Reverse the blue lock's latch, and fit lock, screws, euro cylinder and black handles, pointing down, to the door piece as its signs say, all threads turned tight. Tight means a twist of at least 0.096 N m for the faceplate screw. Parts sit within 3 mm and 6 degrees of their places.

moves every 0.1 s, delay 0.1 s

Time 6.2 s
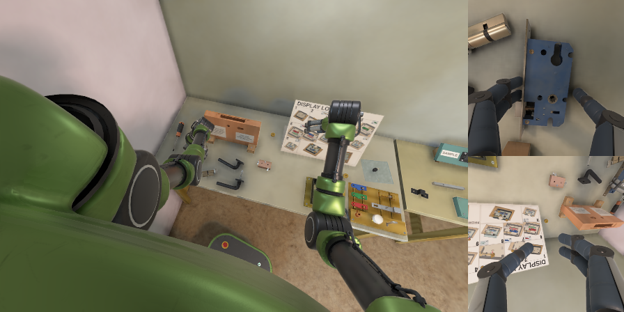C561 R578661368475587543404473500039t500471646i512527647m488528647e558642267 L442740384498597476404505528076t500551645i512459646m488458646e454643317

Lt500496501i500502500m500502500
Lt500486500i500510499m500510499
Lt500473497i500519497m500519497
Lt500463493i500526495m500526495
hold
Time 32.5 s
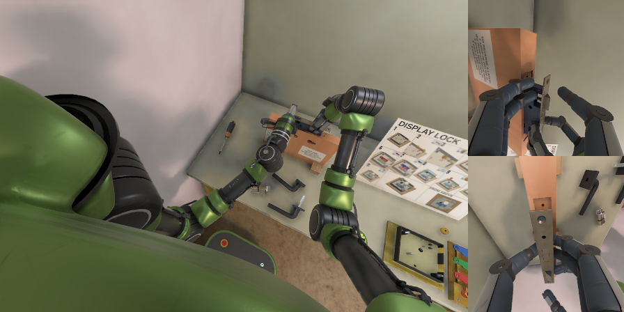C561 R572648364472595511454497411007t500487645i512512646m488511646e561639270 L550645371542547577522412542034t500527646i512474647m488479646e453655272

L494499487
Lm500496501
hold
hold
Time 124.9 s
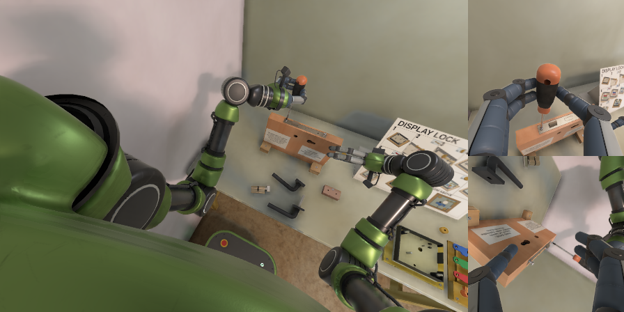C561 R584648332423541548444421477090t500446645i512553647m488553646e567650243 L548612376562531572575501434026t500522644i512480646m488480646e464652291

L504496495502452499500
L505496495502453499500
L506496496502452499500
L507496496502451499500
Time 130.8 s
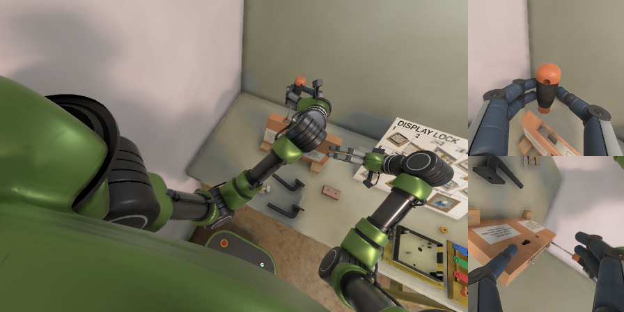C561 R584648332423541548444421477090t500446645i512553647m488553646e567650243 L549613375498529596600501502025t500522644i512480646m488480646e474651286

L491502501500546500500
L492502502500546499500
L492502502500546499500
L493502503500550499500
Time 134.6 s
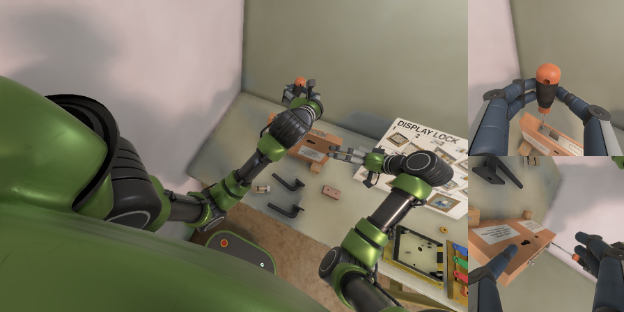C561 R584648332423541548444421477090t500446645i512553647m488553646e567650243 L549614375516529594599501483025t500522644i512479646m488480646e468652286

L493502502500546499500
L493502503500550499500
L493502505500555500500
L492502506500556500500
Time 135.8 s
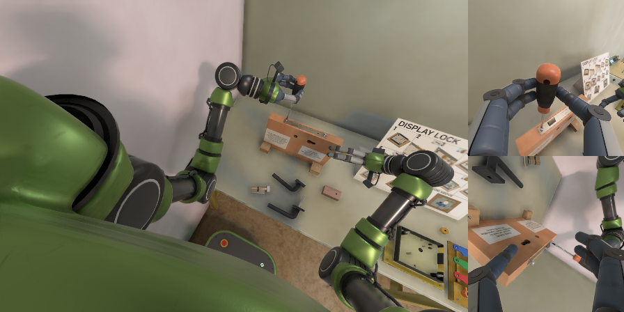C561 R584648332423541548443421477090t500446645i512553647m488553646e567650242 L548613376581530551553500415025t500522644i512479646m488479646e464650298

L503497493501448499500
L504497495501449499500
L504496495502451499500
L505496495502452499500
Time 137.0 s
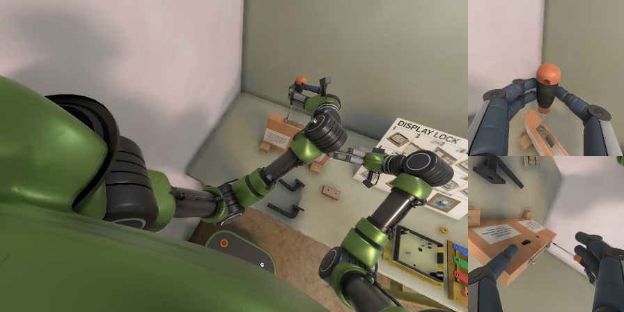C561 R584648332423541548444421477090t500446645i512553647m488553646e567650242 L549612374468530590594500534025t500522644i512479646m488479646e487645289

hold
hold
hold
L499504499
L498508499500502500500
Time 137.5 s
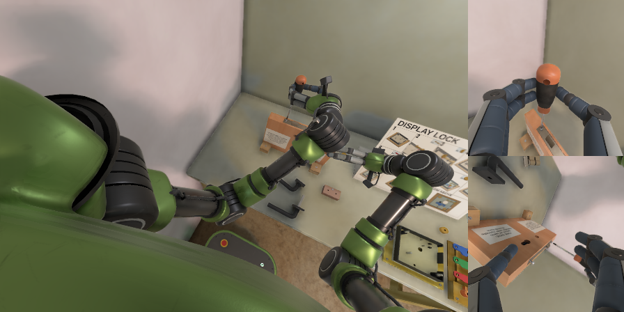C561 R584648332423541548444421477090t500446645i512553647m488553646e567650242 L550612374467530590594500534025t500522644i512479646m488479646e487645289

L496508499500514500500
L494505499500527500500
L491502499500537500500
L490502499500542500500
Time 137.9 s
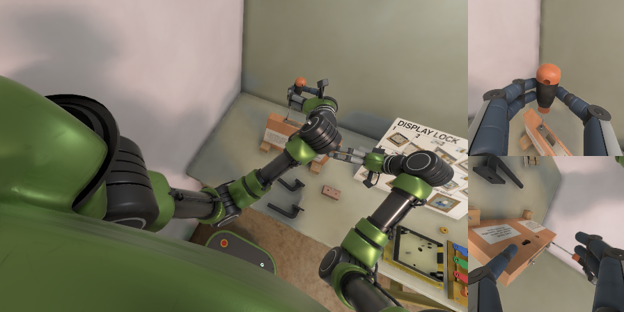C561 R584648332423541548444421477090t500446645i512553647m488553646e567650242 L549614375482530594598500519025t500522644i512479646m488479646e478649287

L490502500500545500500
L491502501500545500500
L492502502500546500500
L493502502500546500500
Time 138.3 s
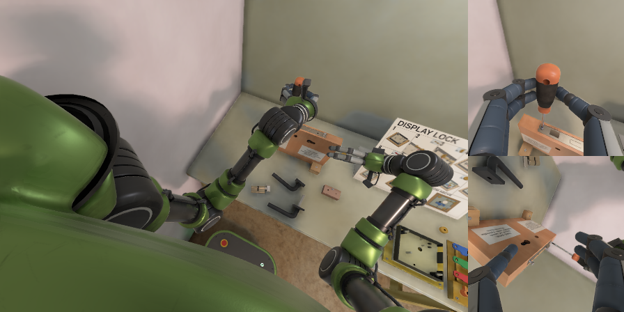C561 R584648332423541548444421477090t500446645i512553647m488553646e567650243 L548614375527530592596501472025t500522644i512479646m488479646e466653286

L493502503500550500500
L493502505500555499500
L493502506500557499500
L492501507500554499500
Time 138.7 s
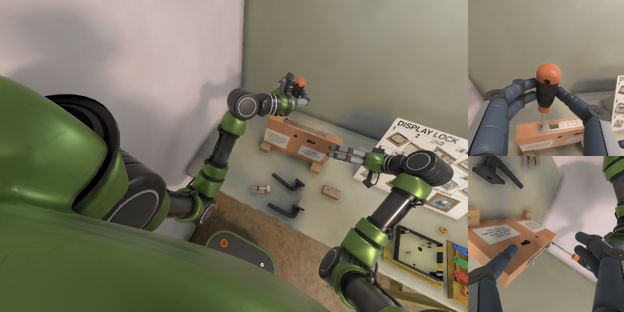C561 R584648333423541548444421477090t500446645i512553647m488553646e568650243 L548614376570530565568501426025t500522644i512479646m488479646e464651297

L493498506500543499500
L494494503500527499500
L498492499500504500500
L501493495501479500500
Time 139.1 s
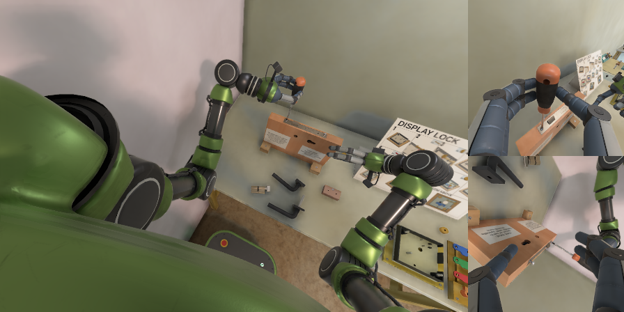C561 R584648332423541548444421477090t500446645i512553647m488553646e567650242 L547613376591529529531500405025t500522644i512479646m488479646e465645309

L503495491501460501500
L503497490500451500500
L503497491500447500500
L503497493501448499500
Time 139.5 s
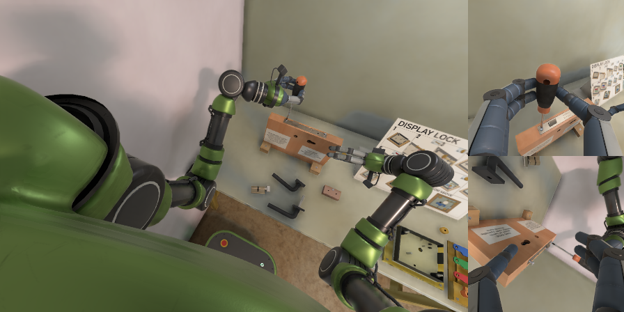C561 R584648332423541548443421477090t500446645i512553647m488553646e567650242 L548613376572531562565501424025t500522644i512479646m488479646e464651294

L503497494501450499500
L504496495502451499500
L505496495502452499500
L506496496502452499500
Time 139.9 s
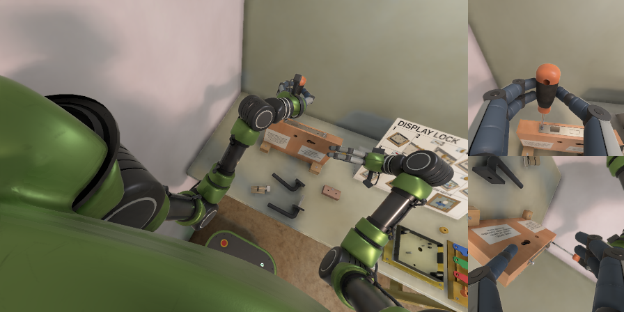C561 R584648332423541548444421477090t500446645i512553647m488553646e567650242 L548613375529531590595501469025t500522644i512479646m488479646e468652286

L507496496502452499500
L507496497502456499500
L505496497502463499500
L503496497501475499500
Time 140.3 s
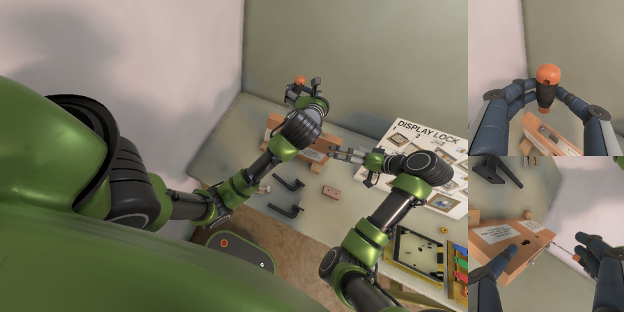C561 R584648332423541548444421477090t500446645i512553647m488553646e567650242 L549613375482530594598501519025t500522644i512479646m488479646e483648288

hold
hold
hold
hold
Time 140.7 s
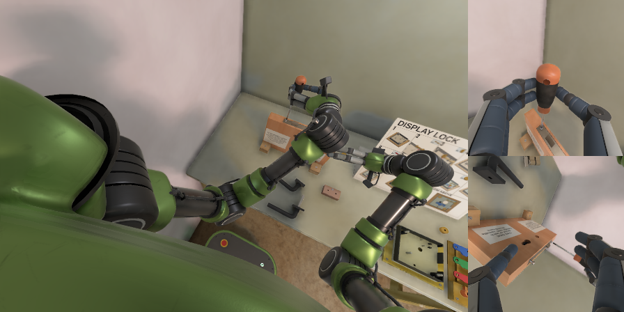C561 R584648332423541548444421477090t500446645i512553647m488553646e567650242 L549612374467530590594500534025t500522644i512479646m488479646e487645289

hold
L499499500
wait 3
L498499499501500500500
L499500499
L499504499
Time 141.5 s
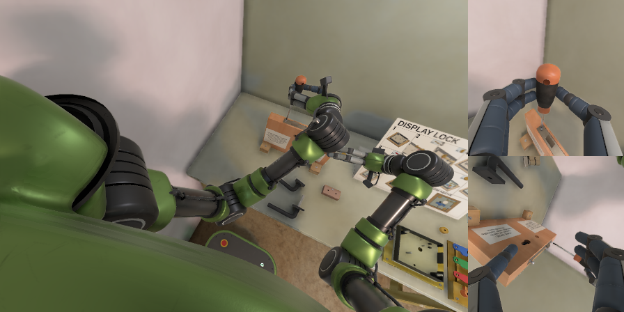C561 R584648332423541548444421477090t500446645i512553647m488553646e567650242 L549612374467529590594500534025t500522644i512479646m488479646e487646288

L499507499501502500500
L496508499501513500500
L494505499500526500500
L491502499500537499500
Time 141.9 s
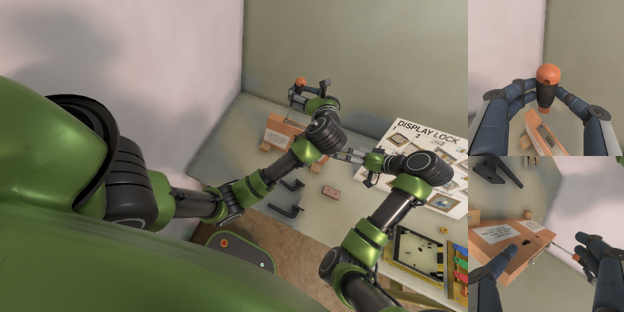C561 R584648332423541548444421477090t500446645i512553647m488553646e567650242 L549614374473528592596500528025t500522644i512479646m488479646e482648287

L490502500500543499500
L490502500500545499500
L491502501500545500500
L492502502500546500500
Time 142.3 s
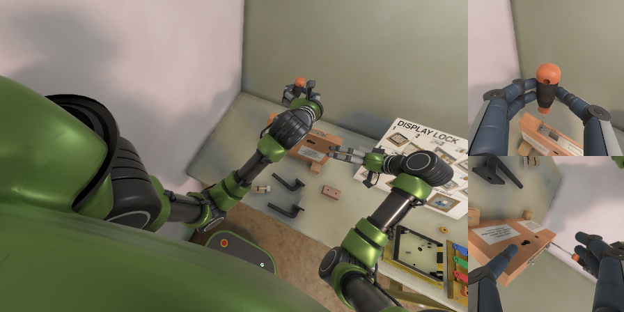C561 R584648332423541548444421477090t500446645i512553647m488553646e568650243 L549614375516529594599500484025t500522644i512479646m488479646e467653285

L493502502500546500500
L493502503500550499500
L493502504500555499500
L493502506500557499500
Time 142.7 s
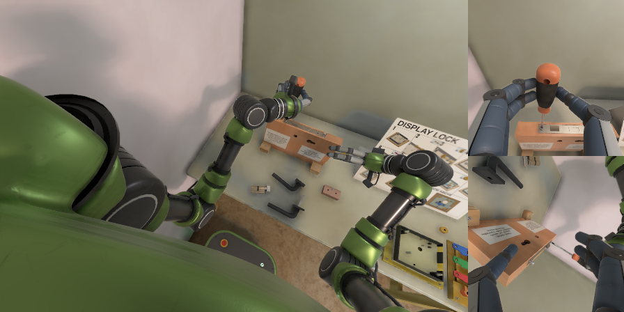C561 R584648332423541548444421477090t500446645i512553647m488553646e567650243 L548614376559529575578500438025t500522644i512479646m488479646e463652292

L493502507500554499500
L493499506500543499500
L494494503500527499500
L497492499500504500500
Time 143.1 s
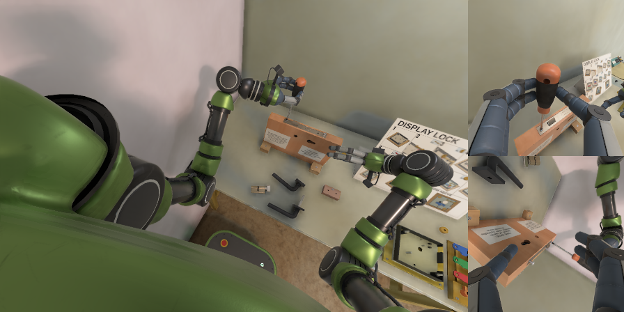C561 R584648332423541548443421477090t500446645i512553647m488553646e567650242 L547614376590528534535500406025t500522644i512479646m488479646e465646309

L501493494500479500500
L503495491500461501500
L504497490500451500500
L503497491501447500500
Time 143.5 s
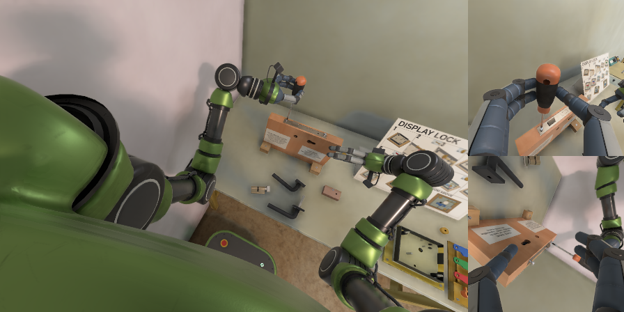C561 R584648332423541548443421477090t500446645i512553647m488553646e567650242 L547613376581530551553500415025t500522644i512479646m488479646e464650298

L503497493501448499500
L503496495501450499500
L504496495501452499500
L505496495502453499500
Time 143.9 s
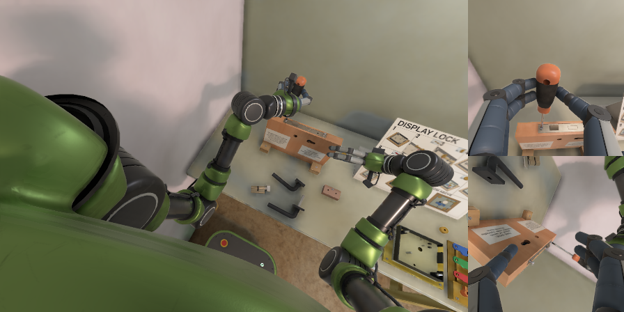C561 R584648332423541548444421477090t500446645i512553647m488553646e567650242 L548613375541531586590500457025t500522644i512479646m488479646e466652287

L506496495502453499500
L507496496502452499500
L507496497502456499500
L506495498502463499500
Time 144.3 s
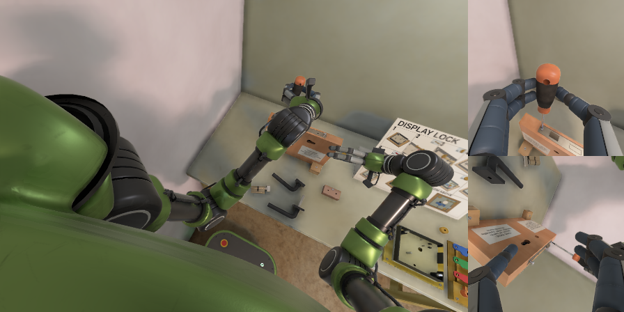C561 R584648332423541548444421477090t500446645i512553647m488553646e567650242 L549613375493530595600501507025t500522644i512479646m488479646e479649287

L503496498502474499500
hold
hold
hold
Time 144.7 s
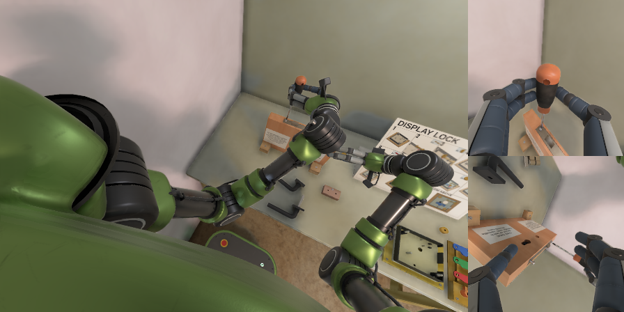C561 R584648332423541548444421477090t500446645i512553647m488553646e567650242 L549612374468528590594499534025t500522644i512479646m488479646e487646288

hold
hold
hold
L499499499499500500500
L499499499498500500500
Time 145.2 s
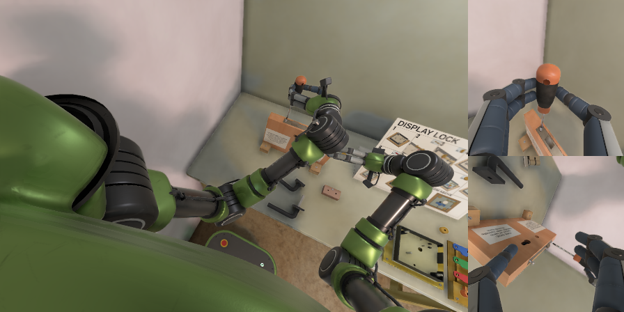C561 R584648332423541548444421477090t500446645i512553647m488553646e567650242 L550612374467529590594499535025t500522644i512479646m488479646e487646288

L498503499
L498506500499502500500
L496507500500514500500
L494505499500527500500
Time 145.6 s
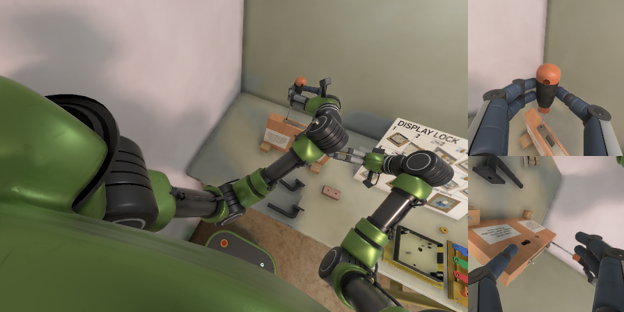C561 R584648332423541548444421477090t500446645i512553647m488553646e567650242 L550614375470530591595500531025t500522644i512479646m488479646e485646288

L491502499500537500500
L491502499500543500500
L491502500500545500500
L492502501500546500500
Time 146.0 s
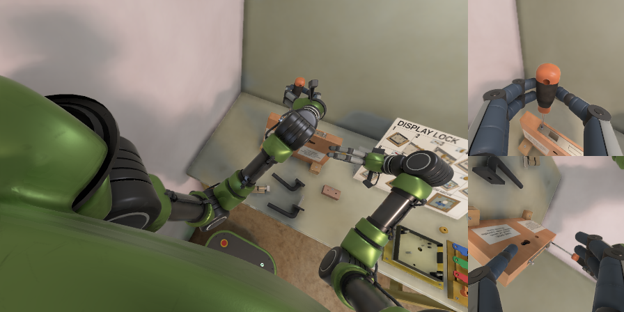C561 R584648332423541548444421477090t500446645i512553647m488553646e567650243 L549614375510530595599501489025t500522644i512479646m488479646e471652286

L492502501500546500500
L492502502500546499500
L493502503500550499500
L493502505500554499500
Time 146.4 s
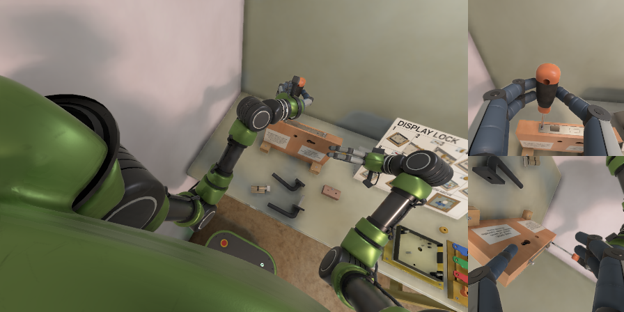C561 R584648332423541548444421477090t500446645i512553647m488553646e567650243 L548614376554530579582501443025t500522644i512479646m488479646e463653289

L493502506500556500500
L492502506500554499500
L493499505500543499500
L494494503500527499500
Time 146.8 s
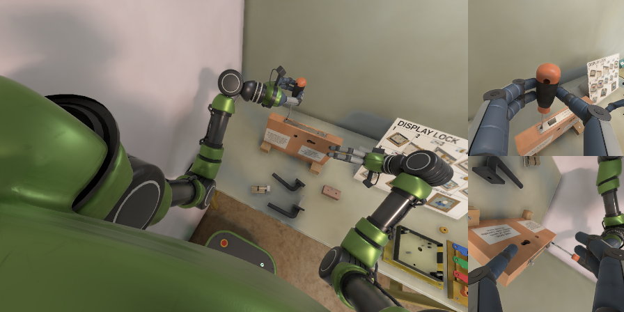C561 R584648332423541548443421477090t500446645i512553647m488553646e568650243 L547614376588529537539500408025t500522644i512479646m488479646e465647306

L498492499500504500500
L501493495500479501500
L503495491500461501500
L503497490500451500500
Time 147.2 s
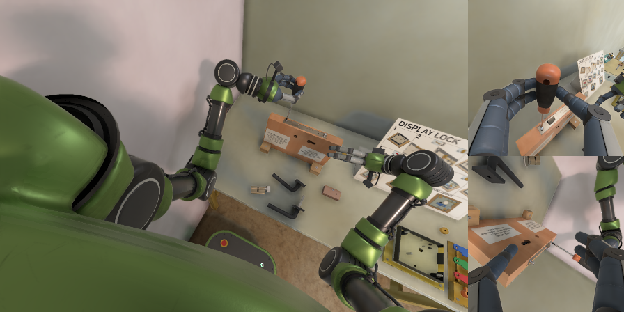C561 R584648332423541548443421477090t500446645i512553647m488553646e567650242 L547613376584531545547500412025t500522644i512479646m488479646e464648303

L503497491501447500500
L503497494501448499500
L504497495501449499500t500471486i500524489
L504496495502451499500
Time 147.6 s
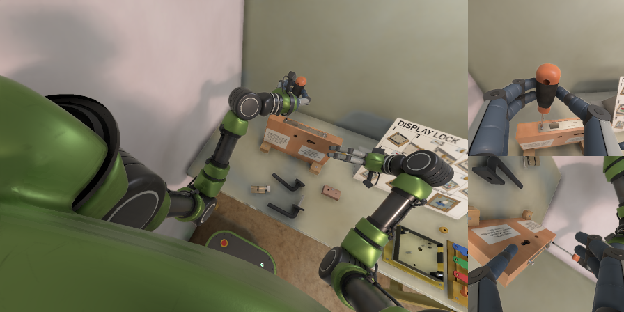C561 R584648332423541548444421477090t500446645i512553647m488553646e567650243 L548613376546532583587501451025t500522644i512479646m488479646e465652289

L505496495502452499500
L506496496502452499500
L507496496502452499500
L507496497502456499500
